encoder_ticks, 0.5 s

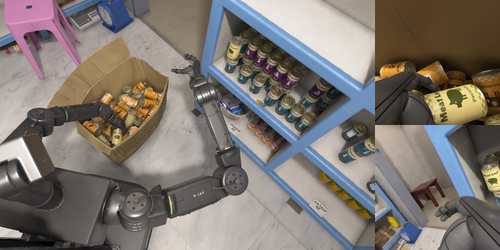R joints 71 63 -52 103 73 -38 90, 621 -223 680, 38 86 -34, 92 -40 0, 72, tips 12 -3 104, 20 82 105, 6 82 105, -9 34 55, -18 33 50. L joints 61 19 -103 53 108 -47 -48, 494 93 152, -27 20 -94, -24 93 27, 45, tips 12 -9 104, 21 -67 105, 5 -65 105, -8 -34 53, -17 -33 47. Torso joints 201. Base. Camera 14 -321 1364, 46 3 -89, 19 -98 7
2852,2769,1454,3218,2876,1613,3076,72,12,-3,104,20,82,105,6,82,105,-9,34,55,-18,33,50,2741,2268,876,2653,3273,1514,1507,45,12,-9,104,21,-67,105,5,-65,105,-8,-34,53,-17,-33,47,201,0,0,2048

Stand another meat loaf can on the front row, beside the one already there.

2852,2769,1454,3219,2876,1613,3076,72,13,-3,104,20,82,105,6,82,106,-9,34,55,-18,33,50,2953,2394,852,2959,3255,1434,1721,30,15,-43,96,18,-47,101,5,-48,100,-8,-34,50,-18,-33,44,201,0,0,2048
